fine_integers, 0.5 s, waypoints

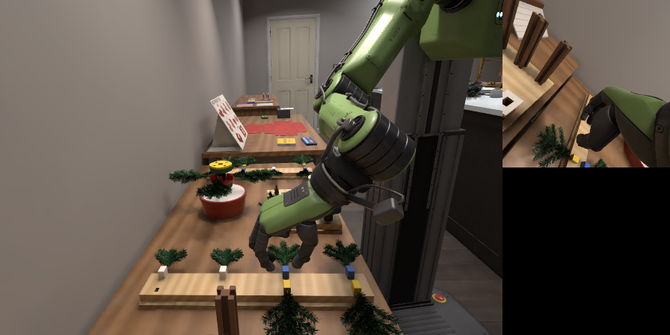R 382 -572 887, -21 0 -98, -20 -98 5, 26, tips 15 26 124, 24 67 125, 7 67 125, -10 40 66. Base. Camera 741 -652 1170, -94 9 -32, 12 99 -5
38196,-57225,88713,30839,-3149,-3238,2602,1524,2612,12416,2359,6726,12501,681,6704,12492,-1024,4037,6619,0,0,0

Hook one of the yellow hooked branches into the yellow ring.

29420,-54676,79946,30553,-2576,-2748,2652,1534,2581,12422,2334,6677,12494,685,6721,12498,-1022,4037,6629,0,0,1
